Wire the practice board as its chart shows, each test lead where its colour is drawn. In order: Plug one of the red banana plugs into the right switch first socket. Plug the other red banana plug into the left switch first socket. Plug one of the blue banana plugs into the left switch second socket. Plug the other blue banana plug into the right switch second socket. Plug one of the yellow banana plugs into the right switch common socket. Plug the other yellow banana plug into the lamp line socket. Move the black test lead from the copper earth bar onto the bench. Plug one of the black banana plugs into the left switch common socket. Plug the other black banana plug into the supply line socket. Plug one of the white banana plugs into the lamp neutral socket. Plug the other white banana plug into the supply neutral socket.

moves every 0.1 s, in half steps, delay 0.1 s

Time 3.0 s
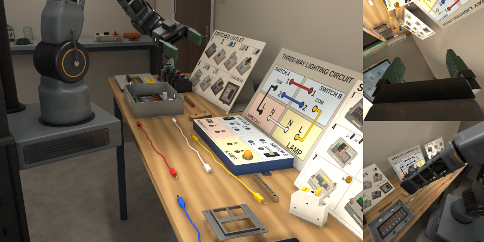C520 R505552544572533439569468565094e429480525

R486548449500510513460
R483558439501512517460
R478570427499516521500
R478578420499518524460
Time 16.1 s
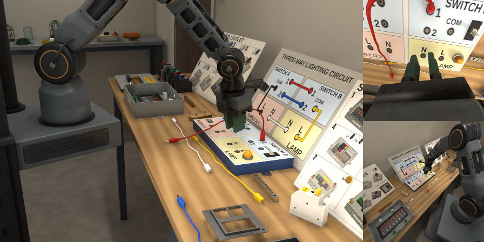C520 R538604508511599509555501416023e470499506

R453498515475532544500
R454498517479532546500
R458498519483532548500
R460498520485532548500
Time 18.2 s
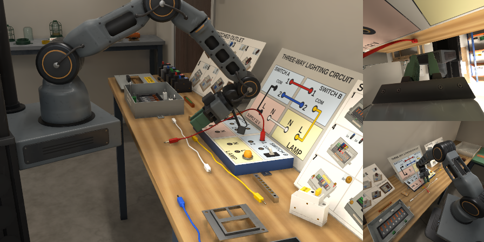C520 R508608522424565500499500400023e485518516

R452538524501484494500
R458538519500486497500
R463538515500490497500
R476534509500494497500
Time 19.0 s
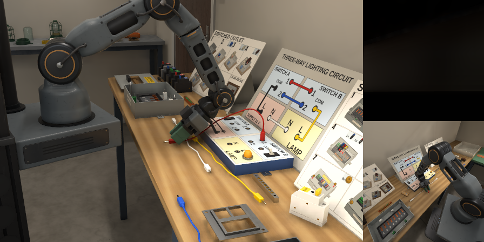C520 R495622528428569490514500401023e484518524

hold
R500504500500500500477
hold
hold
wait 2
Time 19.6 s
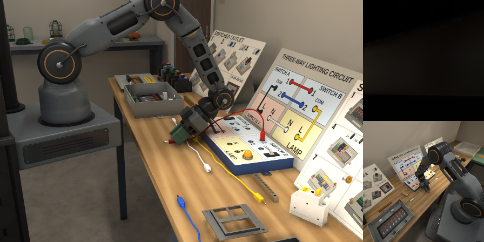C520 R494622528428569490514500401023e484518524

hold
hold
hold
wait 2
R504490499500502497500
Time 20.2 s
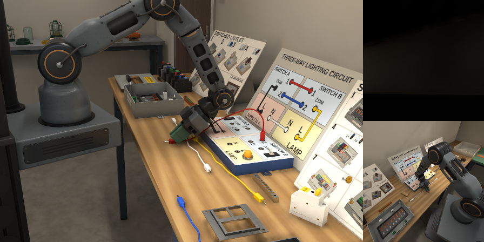C520 R495622528428569490514500401011e484518524

R510478500499504493500
R522466505502508483500
R535464508503512472500
R547466510502518459500
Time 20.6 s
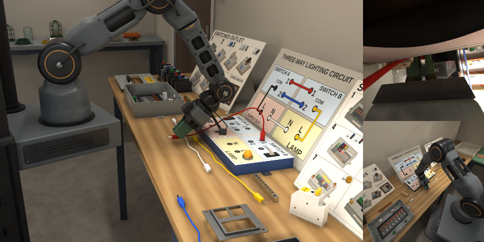C520 R498617529434575494510500400011e482514523

R554470512502522452500
R558472514499522449500
R561474514496522449500
R561476514495522450500
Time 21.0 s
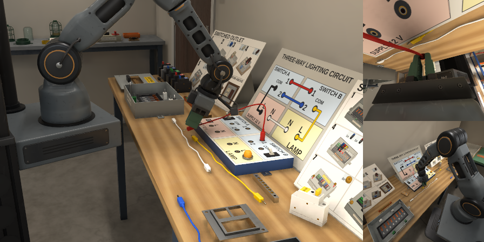C520 R509611532464593502494500400011e473503520

R563476513494522448500
R566478513491524448500
R570482515489524449500
R575486516485522450500
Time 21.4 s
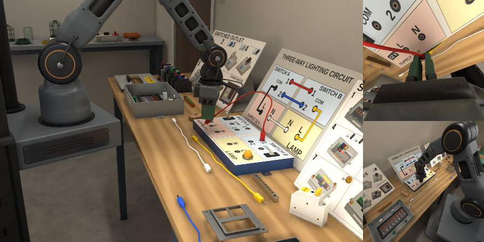C520 R523606535501600500477500403011e466496521

R578488516484518449500
R577490514483514452500
R571492514483512454500
R569496511484510459500
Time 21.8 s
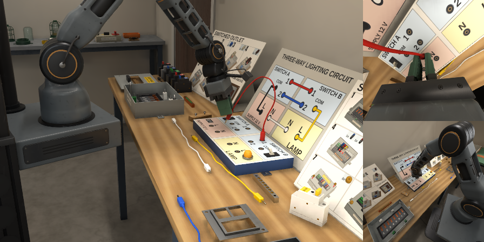C520 R539603538535593487465500406011e465496525

R563500507485508463500
R551508502490504475500
R537512498493502485500
R522514495
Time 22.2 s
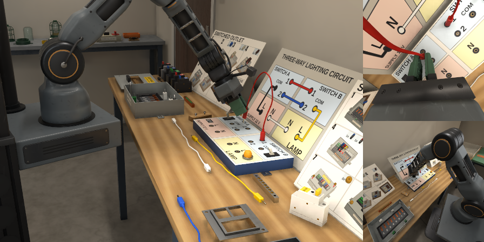C520 R550603540553582478461501408011e469501530

R509510495497500497500
R503506497
hold
R500502500
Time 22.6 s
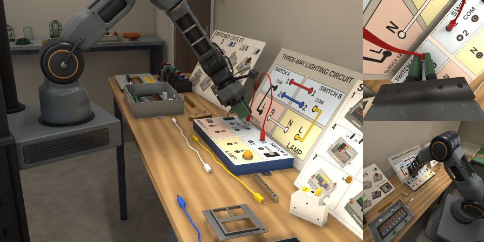C520 R553605539555580477460501408011e471504530

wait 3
R501502502
R504506502
R504508502499500498500
R503510500
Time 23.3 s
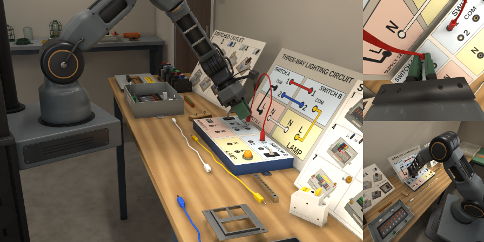C520 R553606539555580476460500408011e472505531

R500512500
R500510500
R500508500
R498506501
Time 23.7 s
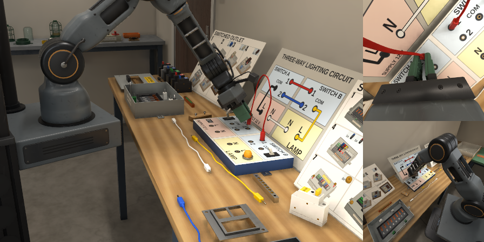C520 R554608539556579476460500408011e473506531

hold
R496504501
R496506501
R496508501
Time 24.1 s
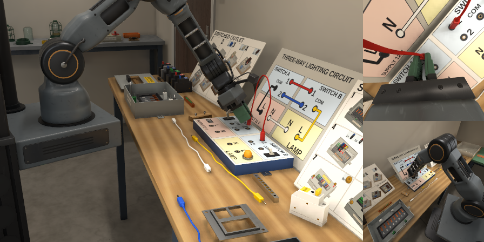C520 R554609540556579476460500408011e473506531

R496512501500500503500
R496516501
R496520501
R497522500
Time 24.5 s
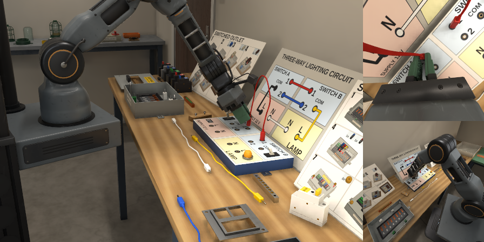C520 R553610540557579475460500408011e474507532

R497524500
R499528498
R499528498
R499526498
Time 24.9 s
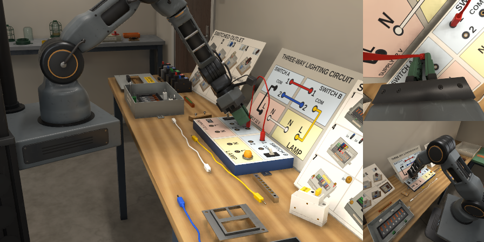C520 R553611540557578475460500408011e474508532

hold
R500518497
hold
hold
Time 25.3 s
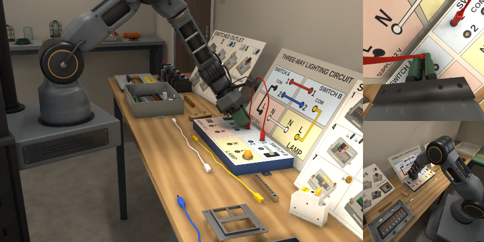C520 R553612540557578475460500408011e475509533

R499510498500500503500
R499502498500500500512
R499500498
hold
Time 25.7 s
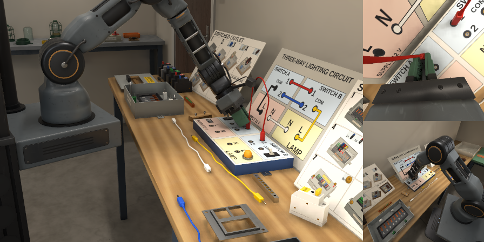C520 R553612540558578475460500408011e474508533

hold
hold
hold
hold
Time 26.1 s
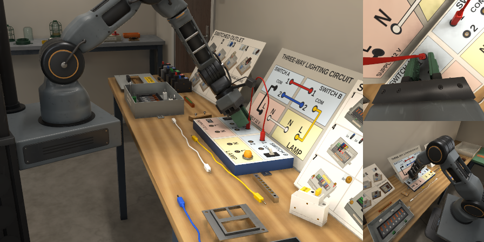C520 R553612540557578475460500408023e475508532

R487492506
R469480510500502503500
R451472497504508507500
R441470473506514513500
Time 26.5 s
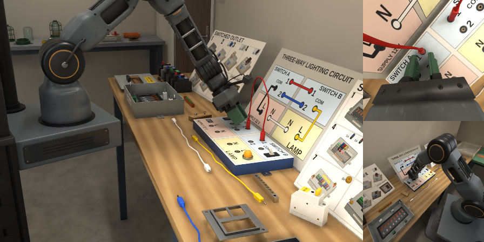C520 R549609541556579475459500409023e472506533

R444478442512522521500
R451488416516528528500
R460496401520530530500
R464500397521530529500
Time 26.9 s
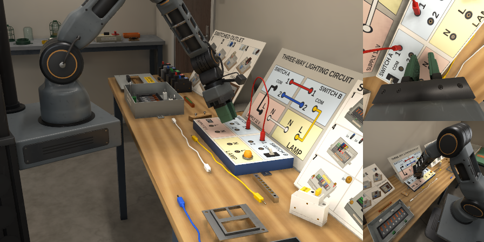C520 R538606530541588474447500415023e466498526

R466502396523530528500
R467502397523528528500
R467500397524526526500
R464500397526524525500
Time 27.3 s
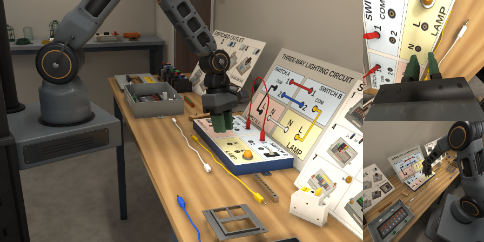C520 R530606505514598485428500430023e466495513

R461500397530522524500
R461500400532520523500
R462500401532520523500
R464502400532520523500
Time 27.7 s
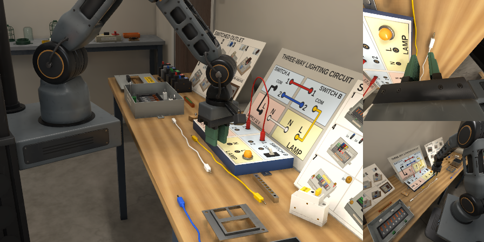C520 R523606486498600503419500441023e466496498

R464502400533518522500
R466502399538518521500
R466500399539518519500
R466500399539518519500
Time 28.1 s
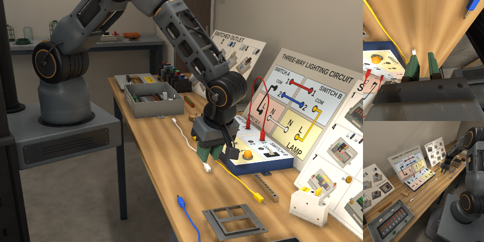C520 R514606461483593534411500455023e468504481

R466500399538518518500
R468502402540516517500
R469504409537514513500
R473506421530512511500
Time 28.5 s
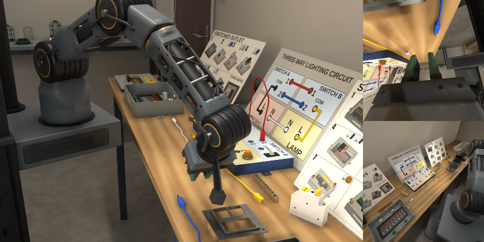C520 R507606440478576561406500466023e468520462

R478510445522510508500
R483514467515508506500
R493512485508504504500
hold
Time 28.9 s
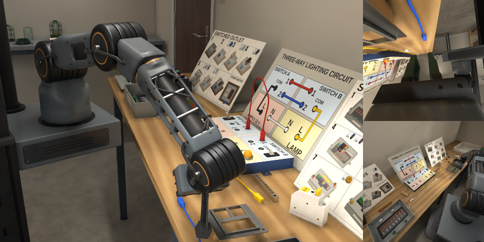C520 R503608429479566573404500473023e465537451

R500502500
hold
hold
hold
R495508512
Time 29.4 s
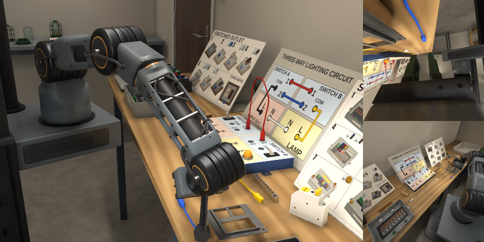C520 R503609429479564574404500473023e465539450

R489516525502500499500
R486526533
R484532534
R487536531
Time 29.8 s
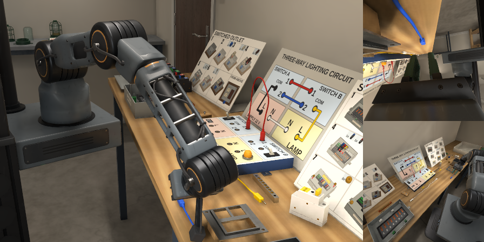C520 R500613434480564574404500473023e465536451

R490536526
R493534516
R495526509
R498516504
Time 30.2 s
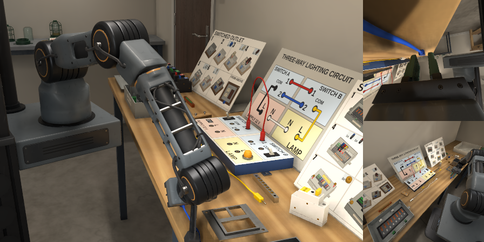C520 R498620438479564574404500473023e466536452

R501510502
hold
hold
R500504500498500501477
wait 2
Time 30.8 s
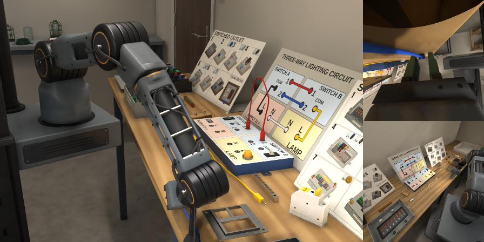C520 R498622439479564574404500473023e466537452

R500504500500500500500
hold
hold
hold
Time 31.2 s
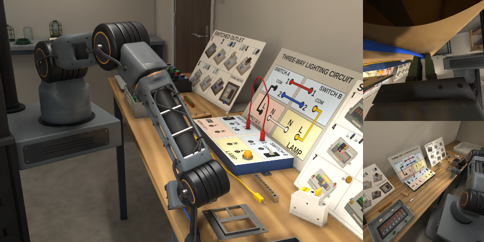C520 R499622439480564574404501473011e466537452

hold
R495490507498498501500
R492478515496498501500
R486464530493496498500
R480460545489494496500
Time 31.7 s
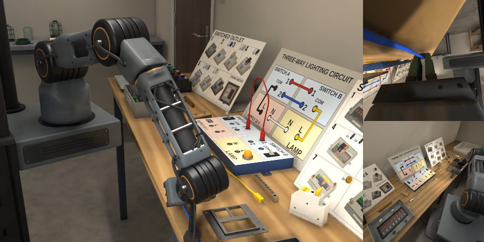C520 R498620440479565573404500472011e466533453

R474456563483492496500
R469454575479490494500
R465456583479488494500
R465458583481488493500
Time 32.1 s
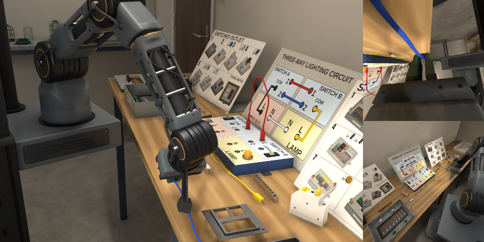C520 R492611453478574564406500467011e463513462

R468460584481488493500
R469460585480488491500
R471460584480486491500
R472460583480486491500
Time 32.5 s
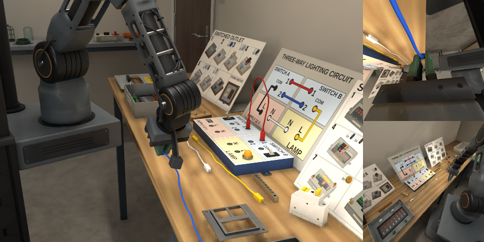C520 R485602471478584550409500459011e455495479

R475460586478486489500
R477460589480486488500
R480462589480484488500
R486464587479484487500
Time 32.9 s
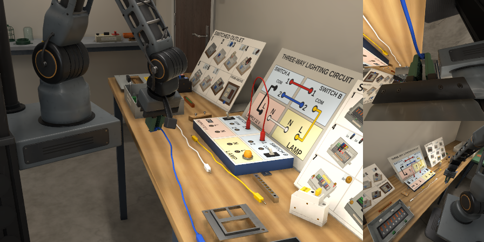C520 R480594489481592533414500449011e442483497

R490466589480484485500
R496468592480482485500
R501472592479482484500
R508474595480482483500
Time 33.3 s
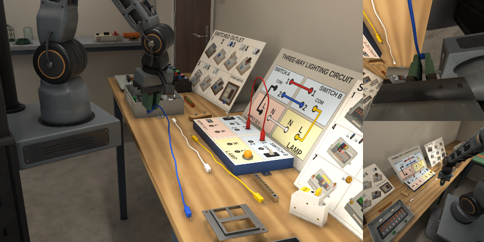C520 R477587508488598516421500439011e425478508

R514478595480482483500
R524482595479480481500
R537488592478478477500
R551496587478476474500
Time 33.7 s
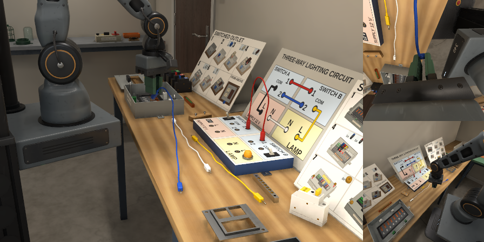C520 R480582528500600499430500428011e418478510

R567506574479476471500
R581516557479478471500
R589524535483480473500
R595530517484480474500
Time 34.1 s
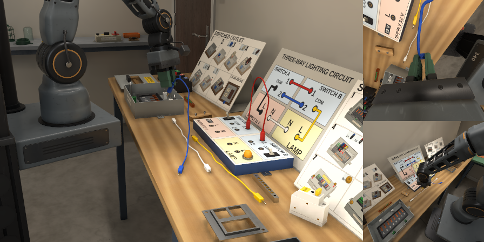C520 R492583544521597485443500418011e429479517

R595532502487482475500
R595534492488484476500
R592536483489486478500
R591538479491486479500
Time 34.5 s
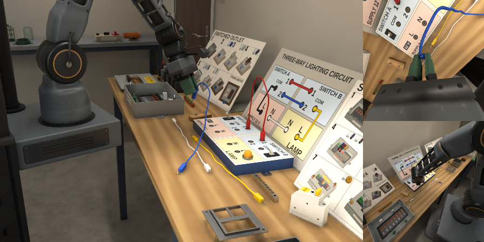C520 R511590546540590480454500411011e442484525

R592538476492486481500
R590538474492488481500
R584538472492490484500
R573536476494492487500
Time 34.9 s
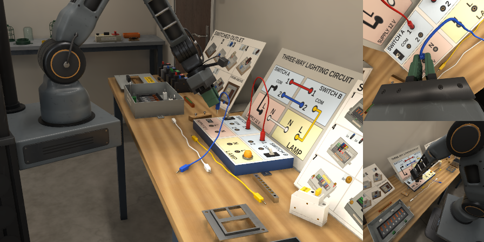C520 R530597542554582479464500407011e456491529

R557528481497494490500
R541522484498496491500
R524516491
R511512494
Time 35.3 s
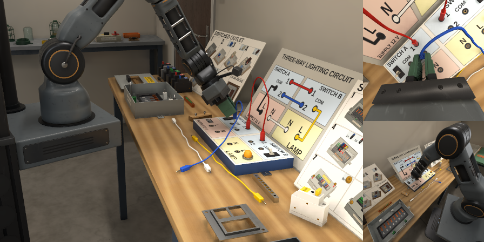C520 R542604538561577480468500405011e465498529

R505506496
R502504499
hold
hold
